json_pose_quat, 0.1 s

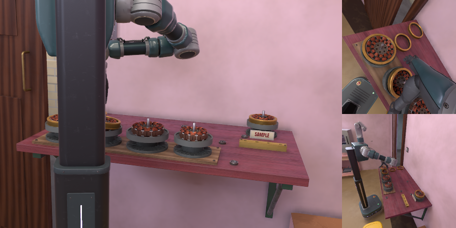R 333 -3 149, -34 -2 -94, 94 8 -34, 96, tips 14 -36 107, 21 130 107, 4 129 109, -12 124 109, -31 120 89. Base. Camera -1071 -97 478, 96 -14 -24, -13 -99 4
{"arm": {"position": [0.333, -0.003, 0.149], "rotation": [0.121, -0.665, -0.726, 0.123], "gripper": 0.096, "thumb": [0.014, -0.036, 0.107], "index": [0.021, 0.130, 0.107], "middle": [0.004, 0.129, 0.109], "ring": [-0.012, 0.124, 0.109], "little": [-0.031, 0.120, 0.089]}, "base": [0.000, 0.000, 0.000]}

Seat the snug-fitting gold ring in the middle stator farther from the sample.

{"arm": {"position": [0.333, -0.006, 0.147], "rotation": [0.117, -0.656, -0.737, 0.109], "thumb": [0.015, -0.032, 0.110], "index": [0.021, 0.125, 0.111], "middle": [0.004, 0.128, 0.110], "ring": [-0.013, 0.126, 0.109], "little": [-0.029, 0.121, 0.089]}}
